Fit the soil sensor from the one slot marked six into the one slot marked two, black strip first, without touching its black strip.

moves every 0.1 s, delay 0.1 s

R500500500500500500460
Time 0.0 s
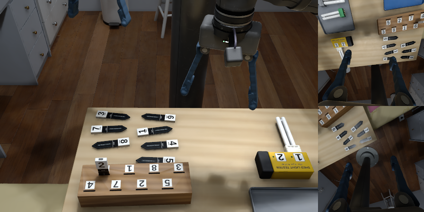C544 R462592422500600500404500530124e392537467 L529608370500600500404500529124e609563384

R500501494499499500460
R501503484498498500460
R502507470495496501460
R502510457493495501460
R503514447491493502466
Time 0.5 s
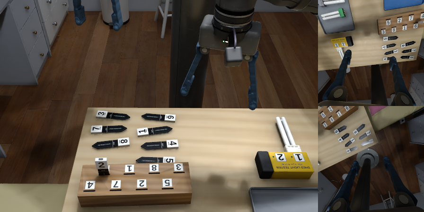C544 R462593416500600497404501527075e393537465 L529608370500600500404500529124e609563384

R503517440490492501500
R503520436489492502500
R503522435488492502500e517517477
R504523435488491502500
R504526436488491501500
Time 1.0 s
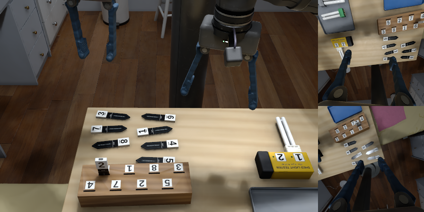C544 R464601392499599484401501516046e400540456 L529608370500600500404500529124e609563384

R503528436488491501500
R503531438488491502500
R503534440488491502500
R503537442487491502500
R502538450488492501500
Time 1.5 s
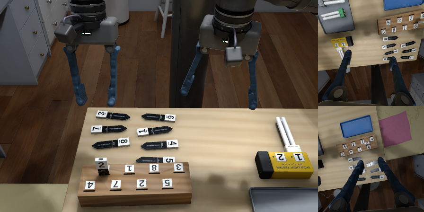C544 R466613367500595470400501504046e408548448 L529608370500600500404500529124e609563384

R502535460490494501500e512523491
R502528472492495501500e508516494
R501521481494496501500e505511497
R501515489
R500510493497499500500
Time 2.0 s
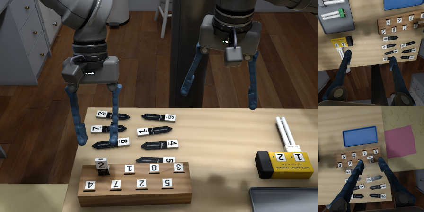C544 R467625353502592460400500495046e413557444 L529608370500600500404500529124e609563384

hold
R500503498
hold
R500501500
hold
hold
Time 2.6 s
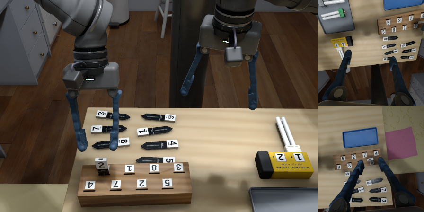C544 R467627352502591458400500495046e413559444 L529608370500600500404500529124e609563384

R501506497
R502511494
R503518491
R502522489
R501522490
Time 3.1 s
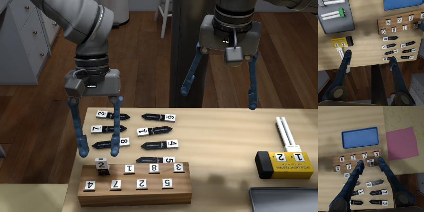C544 R468630350502591458400500495046e415561443 L529608370500600500404500529124e609563384

R500519492
R501513494
R501508496
R500504498500501500500
hold
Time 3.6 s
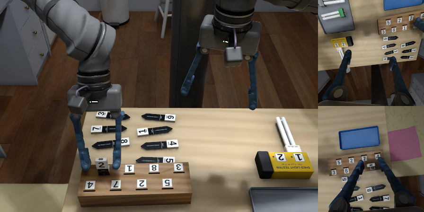C544 R468637347502591458400500495046e418565441 L529608370500600500404500529124e609563384

hold
R500500500500500500460
R500500500500500500460
R500500500500500500460
R500500500500500500460
R500500500500500500474
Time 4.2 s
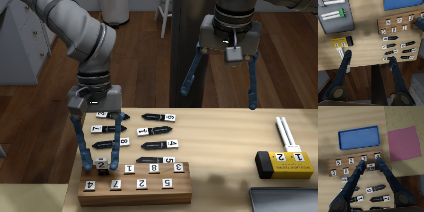C544 R468637347502591458400500496025e418565441 L529608370500600500404500529124e609563384

hold
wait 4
R500496500
R500491500
R500484500
R500479500
